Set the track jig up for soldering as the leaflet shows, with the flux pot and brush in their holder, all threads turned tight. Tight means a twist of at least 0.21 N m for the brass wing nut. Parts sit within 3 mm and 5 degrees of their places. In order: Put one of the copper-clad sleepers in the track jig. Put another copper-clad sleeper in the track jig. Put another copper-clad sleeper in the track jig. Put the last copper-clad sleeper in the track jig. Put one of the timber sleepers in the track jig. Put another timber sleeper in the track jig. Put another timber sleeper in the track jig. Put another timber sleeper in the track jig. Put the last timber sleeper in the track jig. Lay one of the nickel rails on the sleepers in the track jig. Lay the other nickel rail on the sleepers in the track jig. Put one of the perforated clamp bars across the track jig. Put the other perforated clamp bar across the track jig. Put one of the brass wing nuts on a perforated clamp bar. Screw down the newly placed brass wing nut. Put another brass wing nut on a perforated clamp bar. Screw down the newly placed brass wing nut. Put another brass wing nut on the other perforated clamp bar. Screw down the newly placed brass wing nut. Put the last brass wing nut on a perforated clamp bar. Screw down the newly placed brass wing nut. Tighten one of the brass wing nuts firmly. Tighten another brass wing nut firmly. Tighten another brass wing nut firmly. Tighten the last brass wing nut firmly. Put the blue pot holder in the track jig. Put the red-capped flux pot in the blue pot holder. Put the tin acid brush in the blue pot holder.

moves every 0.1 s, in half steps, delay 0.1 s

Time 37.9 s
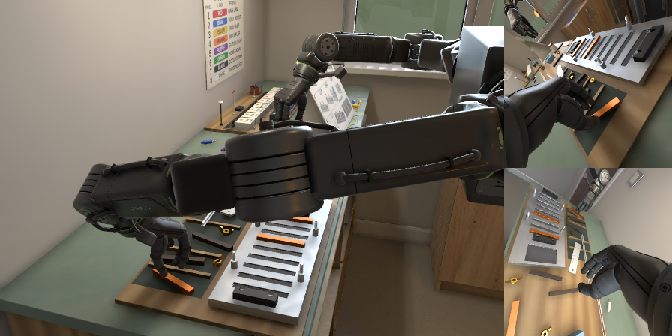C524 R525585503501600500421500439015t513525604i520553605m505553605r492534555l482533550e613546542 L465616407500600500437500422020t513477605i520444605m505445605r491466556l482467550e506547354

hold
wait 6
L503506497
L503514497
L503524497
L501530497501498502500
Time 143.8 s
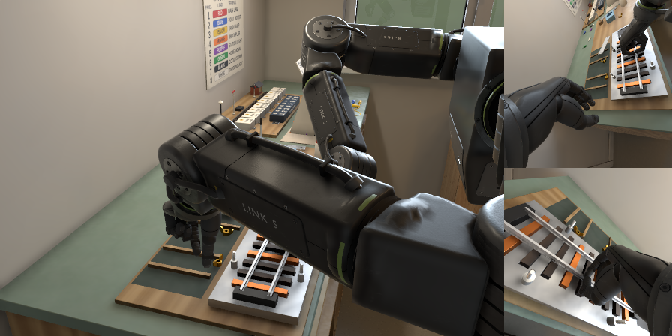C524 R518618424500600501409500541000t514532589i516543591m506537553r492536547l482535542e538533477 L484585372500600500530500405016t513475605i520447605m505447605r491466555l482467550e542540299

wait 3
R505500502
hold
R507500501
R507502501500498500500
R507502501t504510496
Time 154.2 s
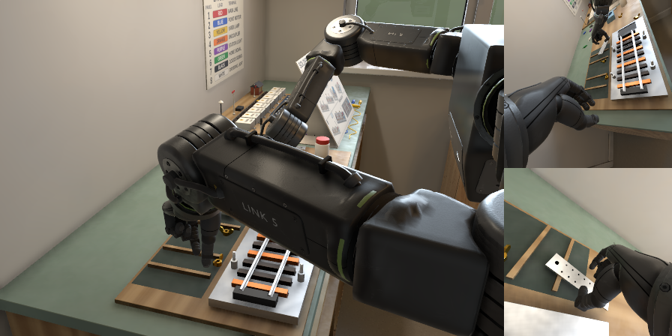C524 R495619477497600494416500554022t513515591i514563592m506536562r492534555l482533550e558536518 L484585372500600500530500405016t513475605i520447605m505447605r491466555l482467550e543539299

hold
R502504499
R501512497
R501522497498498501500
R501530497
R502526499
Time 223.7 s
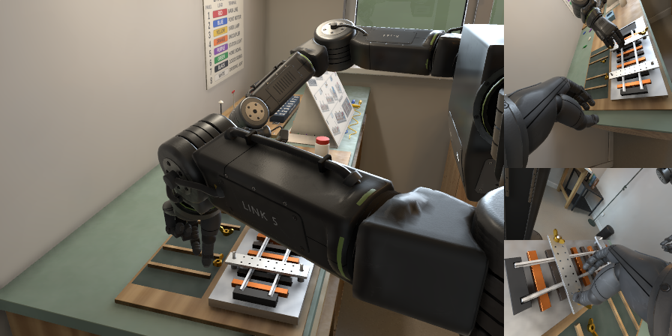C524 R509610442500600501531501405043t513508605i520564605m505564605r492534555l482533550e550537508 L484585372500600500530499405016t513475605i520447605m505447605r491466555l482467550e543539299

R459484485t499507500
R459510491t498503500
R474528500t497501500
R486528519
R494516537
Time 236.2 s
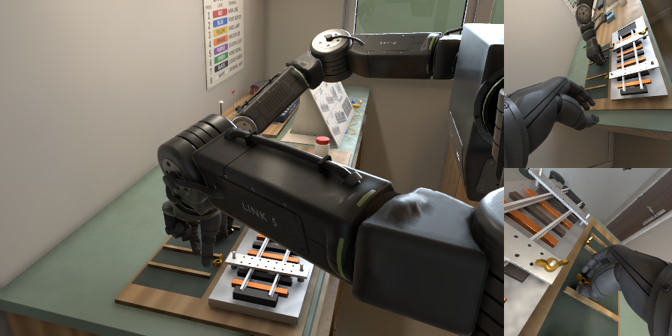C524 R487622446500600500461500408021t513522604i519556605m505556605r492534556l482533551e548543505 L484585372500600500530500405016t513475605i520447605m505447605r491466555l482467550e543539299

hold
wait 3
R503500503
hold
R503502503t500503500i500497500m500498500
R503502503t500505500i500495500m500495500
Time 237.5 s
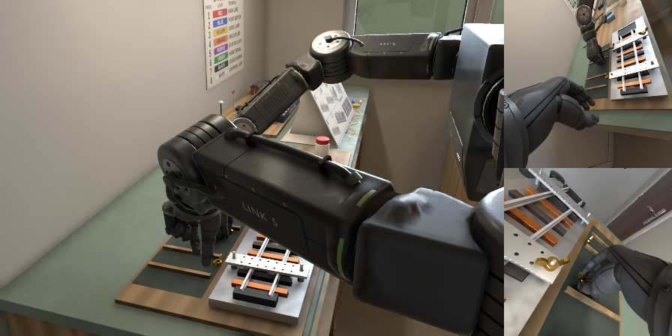C524 R487622446500600500461500408010t513527605i520550606m505549605r492534556l482533551e548543505 L484585372500600500530500405016t513475605i520447605m505447605r491466555l482467550e543539299

Rt501506498i500497499m500498499r500500499l500500499
Rt501511496i499495498m500496498r500500497l501500498
Rt501511496m500495498
Rt501511497i499493498m500495498l501500498
Rr500500498l500500498
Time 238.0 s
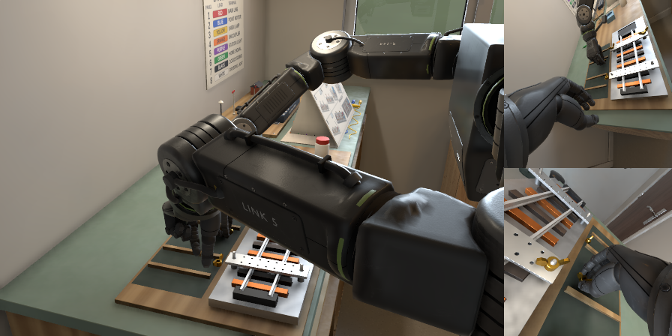C524 R487622446500600500461500408006t513530604i520549605m505549605r492534553l483533549e548543505 L484585372500600500530500405016t513475605i520447605m505447605r491466555l482467550e543539299

Rt501508498i499494498r499500498l500500498
Rt501507498i499496498m499496498r499500498l500500498
Rr500500498l500500498
Rr500500498
Rt502507498r500501498l500501498
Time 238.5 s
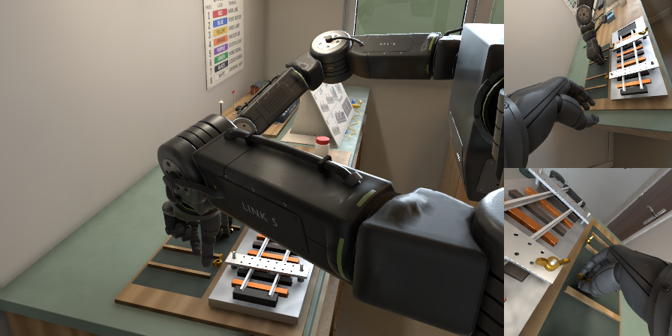C524 R487622446500600500461500408006t512529604i520548605m505548605r491534551l482533546e548543505 L484585372500600500530500405016t513475605i520447605m505447605r491466555l482467550e543539299

R503492501
R503478501
R509460492500496500500
R519440479500490500500r500501499l500501499e499456503
R538432457500478500500e499452498
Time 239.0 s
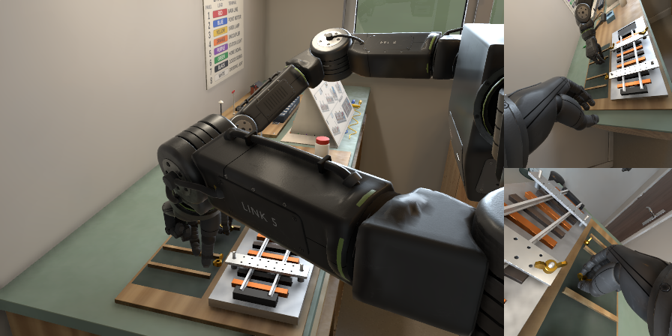C524 R487620446500600500462500408006t513529604i520548605m505548605r492535549l482534544e548542505 L484585372500600500530500405016t513475605i520447605m505447605r491466555l482467550e543539299

R558436432500468500500e492454486
R575448411500458500500t501509498r500501499e489468479
R583458401500452500500t501510497i498495499e485474470
R588464397499450498500t501511496i498494498m500495498e482480462
R588466397499450498500
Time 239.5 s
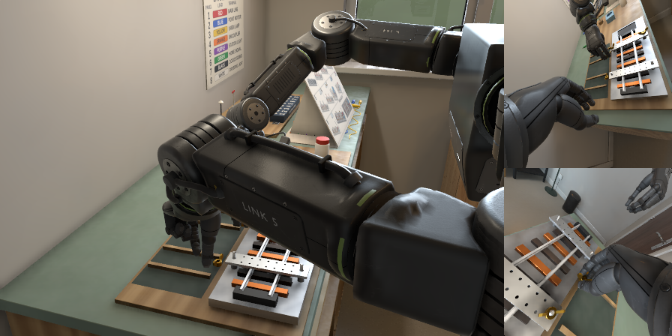C524 R498608432499600500484500401006t513529604i520548605m505548605r492536547l482535543e547532503 L484585372500600500530500405016t513475605i520447605m505447605r491466555l482467550e543539299

R590470396499450498500
R590474396499450498500
R581488404500454500500e476504439
R566510421498462501500e477516442
R547526447498474501500t501509497i499495498m500496498
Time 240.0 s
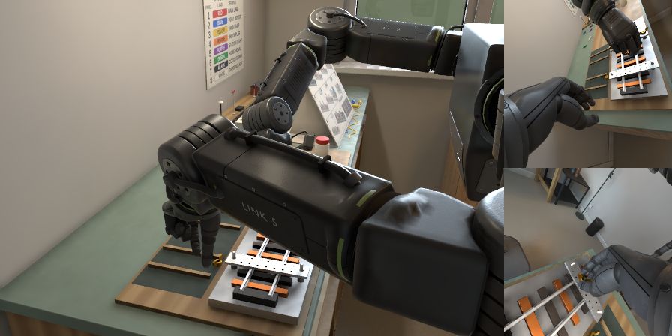C524 R516603411500600501519501402006t513530604i520548605m505548605r492536547l482535543e542530492 L484585372500600500530499405016t513475605i520447605m505447605r491466555l482467550e543539299

R529530470t501507498m501497499
R515526489499494498500
Rm500497499
Ri499496499
hold
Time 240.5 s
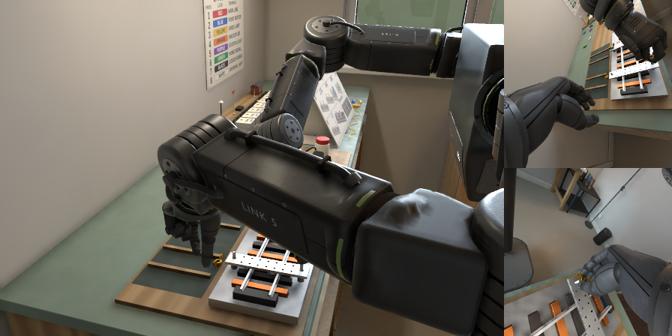C524 R521607403500600500530500405006t513529604i520548605m506548605r492536547l482535543e540534486 L484585372500600500530499405016t513475605i520447605m505447605r491466555l482467550e543539299

hold
hold
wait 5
R501500502497500499500
R501502502494500496500
R501504502494500496500
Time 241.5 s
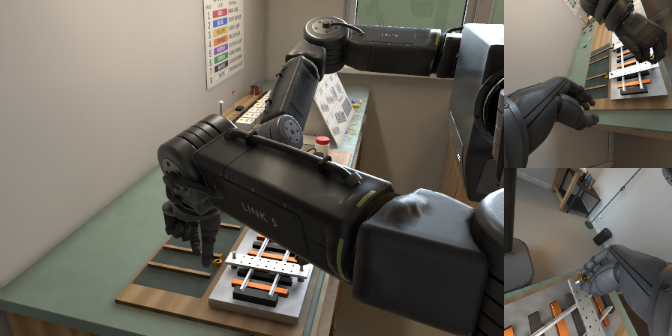C524 R521608403501600500530500405007t513529604i520549605m505548605r492536547l482535543e540534486 L484585372500600500530500405016t513475605i520447605m505447605r491466555l482467550e543539299

R501506502
R502506504497500499500
R503506501
R503506501
R503506501
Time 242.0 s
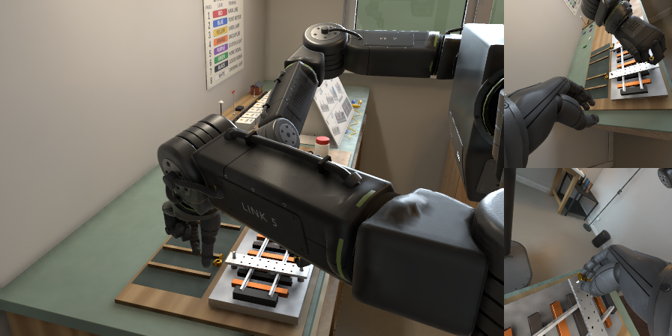C524 R521609403503600497530496405007t513529604i520549605m505548605r492536547l482535543e540537488 L484585372500600500530500405016t513475605i520447605m505447605r491466555l482467550e543539299

R503508501
R503510501
R503510501
hold
hold
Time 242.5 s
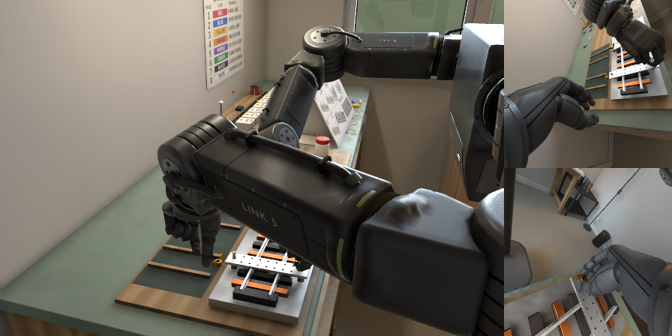C524 R521611403503600497530496405007t513529604i520549605m505548605r492536547l482535543e540539487 L484585372500600500530500405016t513475605i520447605m505447605r491466555l482467550e543539299

R503500501
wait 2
Rt500504499i500497499m500498499
Rt500501500i500499500m500499500
Rt500499500i500501500m500501500
Rt500499500i499502500m500502500
Rt500498500i500503500m500503500
Rt500497500i500503500m500503500
Rt500492500i500508500m500508500r500500501l500499502
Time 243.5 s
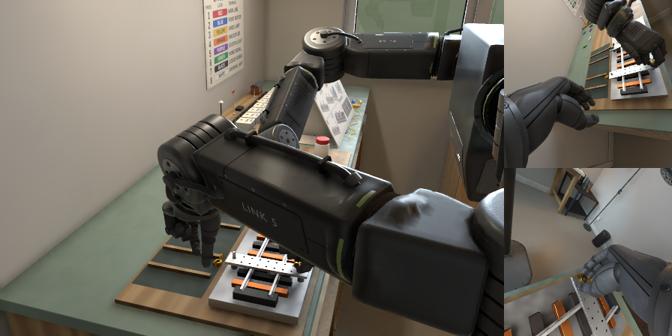C524 R521612403503600497530496405012t512527604i520551606m505551605r492536547l482535543e540539487 L484585372500600500530500405016t513475605i520447605m505447605r491466555l482467550e543539299

Rt500488500i500512500m500512500r500500503l500499503
Rt500491500r500499503
Rm500506500r500498506l501499504
hold
Rl501499503
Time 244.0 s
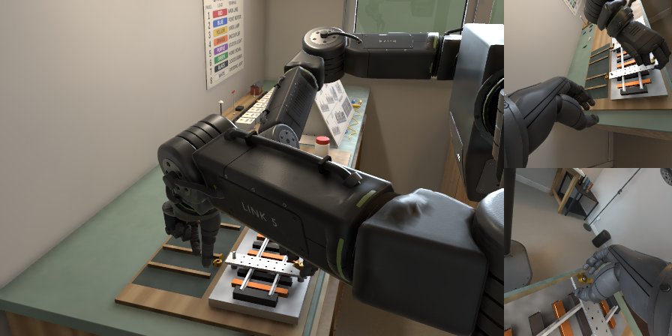C524 R521612403503600497530496405035t512516604i520563606m505563605r492534552l482533547e540539487 L484585372500600500530500405016t513475605i520447605m505447605r491466555l482467550e543539299

Rr500500502
Rl500500501
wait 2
R510494493503500503500
R519492488507500506500
R531492482
R538496477e495474478
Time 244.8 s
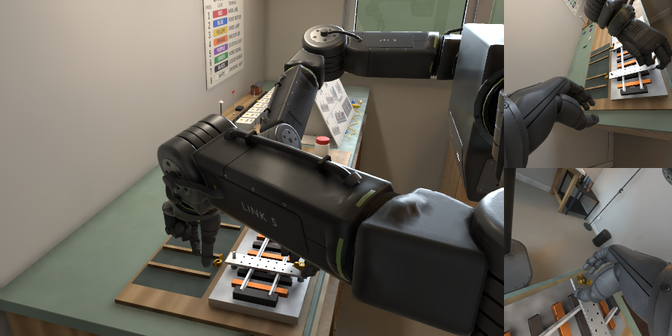C524 R522611403502600498530498405036t512515604i520564606m505564605r492534555l482533550e540537486 L484585372500600500530499405016t513475605i520447605m505447605r491466555l482467550e543539299

R532498469e493482468
R521496463e492498466
R509482470e496504480
R498468481t502505500e498506496
R477468486
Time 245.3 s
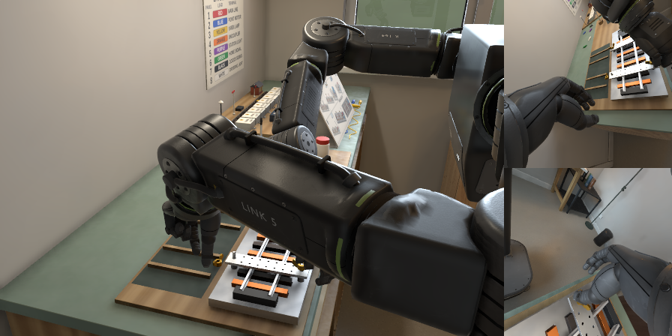C524 R527610397500600500530500405041t512510605i520564606m505564605r492534555l482533550e539534481 L484585372500600500530499405016t513475605i520447605m505447605r491466555l482467550e543539299

R457482486t499507500
R461510491t499503500e496550486 Le496500502
R474528500t499500500e501560497
R487526521e505556517 Le498506501
R494516537t500498500
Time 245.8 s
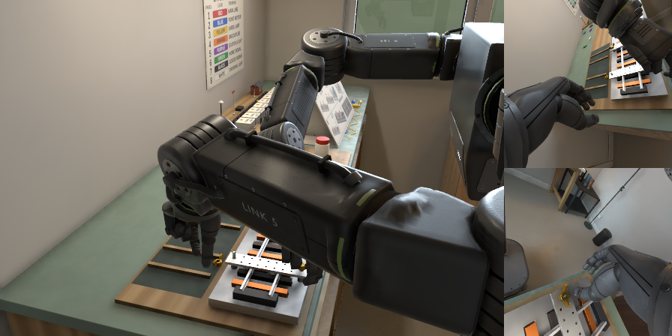C524 R521609394501600500530500405035t513516605i520564606m505564605r492534555l482533550e538540480 L484585372500600500530500405016t513475605i520447605m505447605r491466555l482467550e543539299

R508506544
R526500539
R540500522
R546500502t502496500
R539498479t504497500
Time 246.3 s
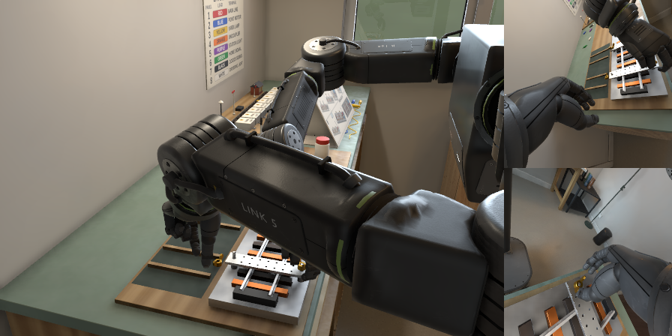C524 R522611401500600500530500405034t510517604i520564606m505564605r492534555l482533550e540543487 L484585372500600500530500405016t513475605i520447605m505447605r491466555l482467550e543539299

R528496464t505499500
R513482468t506502500
R499468478t505505500
R476470484t502507500e495488485
R457484486t500508500 Le497500503
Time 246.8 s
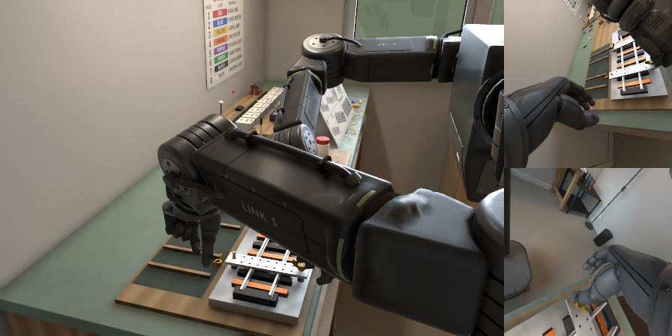C524 R527609396500600500530500405042t516509605i520564606m505564605r492534555l482533550e539541484 L484585372500600500530500405016t513475605i520447605m505447605r491466555l482467550e543539299

R461510491t498503500
R474526500t498500500
R486528519t498499500
R494516535
R510504544
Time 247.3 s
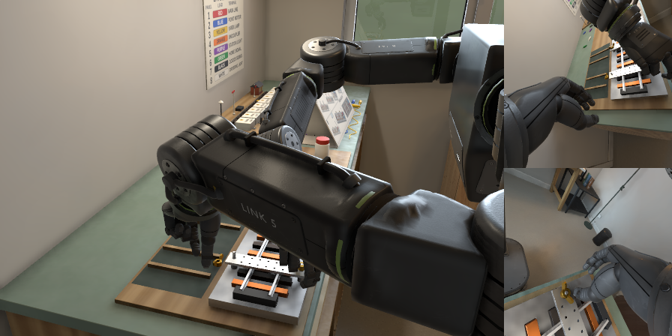C524 R520610395501600500530500405036t514515605i520564606m505564605r492534555l482533550e539543481 L484585372500600500530500405016t513475605i520447605m505447605r491466555l482467550e543539299

R526500541t499498500
R541500524t500495501
R547500504t502494501
R541500478t504495501
R527496462t506498500
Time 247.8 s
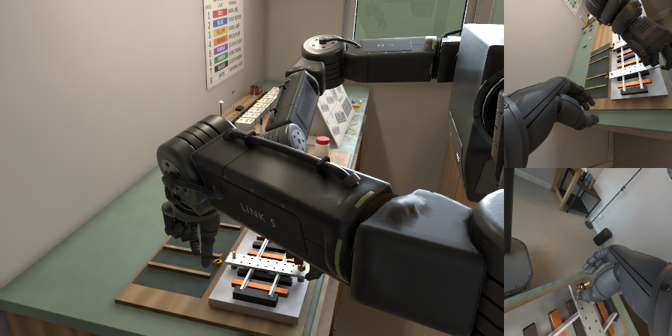C524 R524611401500600500530500405037t508514605i520564606m505564605r492534555l482533550e540543487 L484585372500600500530499405016t513475605i520447605m505447605r491466555l482467550e543539299

R512482467t507502500
R498468481t506505500
R477470486t503508500
R459484485t500509499
R461510491t498505499e494520472
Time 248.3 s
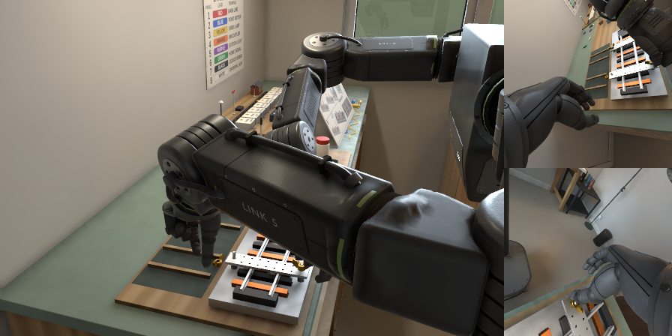C524 R526608396500600500530500405040t516511605i520564606m505564605r492534555l482533550e539541484 L484585372500600500530500405016t513475605i520447605m505447605r491466555l482467550e543539299

R474528500t497501500e497520484
R486526519e502514504
R494514535e506508524
R510502544
R526500541
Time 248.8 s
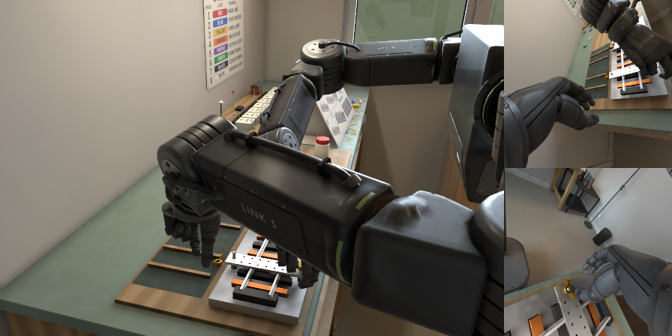C524 R520611396501600500530500405034t513517604i520564606m505564605r492534555l482533550e539544482 L484585372500600500530500405016t513475605i520447605m505447605r491466555l482467550e543539299

R541500524t500494500
R547500504
R541500478t504494501
R528496464t506498501
R513482468
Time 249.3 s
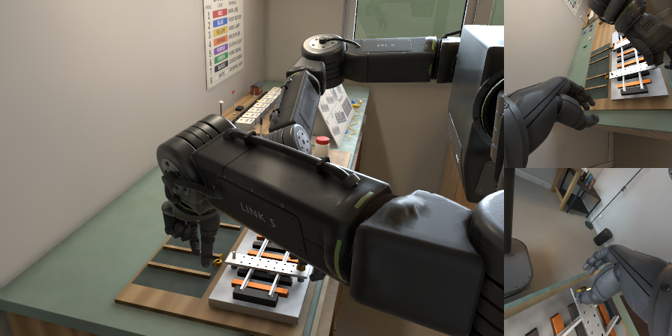C524 R526611400500600500530500405040t508511604i520564606m505564605r492534555l482533550e540542487 L484585372500600500530499405016t513475605i520447605m505447605r491466555l482467550e543540299

R498470481t506505500
R477470486t503508500
R459484485t501509499e495504474
R462510488t498505500 Le496498502
R474528500t497501500
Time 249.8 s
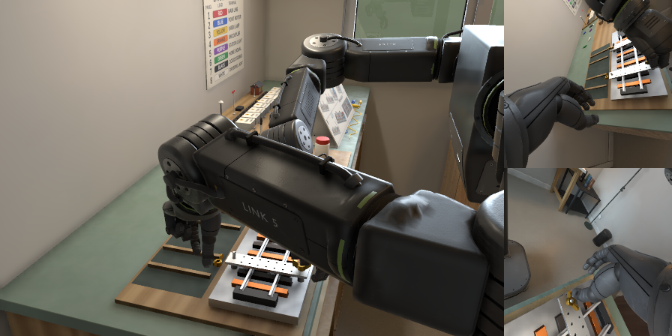C524 R524607395500600500530500405037t516514605i520564606m505564605r492534555l482533550e539542483 L484585372500600500530499405016t513475605i520447605m505447605r491466555l482467550e543539299

R486528519
R494514537e506506524
R510504544
R526500541
R540500522t500495500
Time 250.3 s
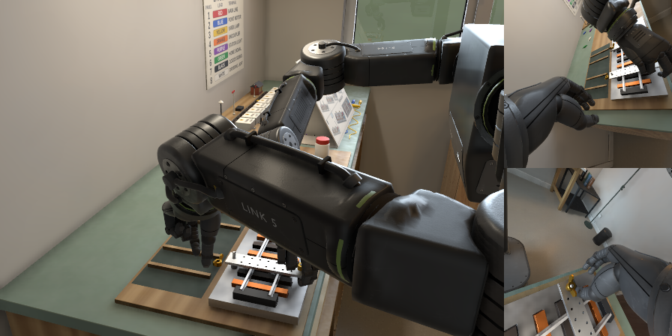C524 R520611398500600500530500405032t512519604i520564606m505564605r492534555l482533550e540545484 L484585372500600500530500405016t513475605i520447605m505447605r491466555l482467550e543539299

R546500502t502494500
R539500479t504495500
R528496464t506498501
R513482468t507502501
R500468480500500500500t506506500
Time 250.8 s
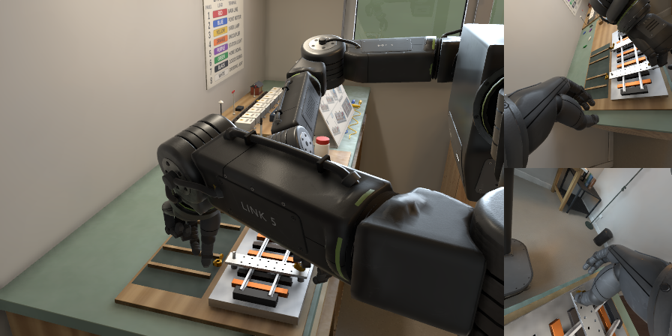C524 R526611398500600500530500405043t510508604i520564606m505564605r492534555l482533550e540543486 L484585372500600499530499405016t513475605i520447605m505447605r491466555l482467550e543539299

R477468486t503509500e495488483
R461480484t500509499
R464492487t498504500
R479496492t497501500
hold
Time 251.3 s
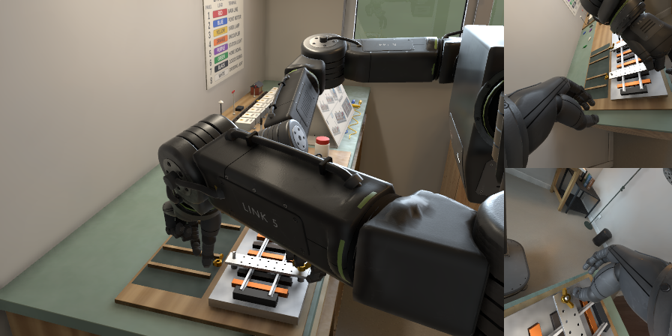C524 R522607394500600500530500405036t515515604i520564606m505564605r492534555l482533550e539542481 L484585372500600500530500405016t513475605i520447605m505447605r491466555l482467550e543540299

hold
Rt499499500
hold
R501508502
R501524502
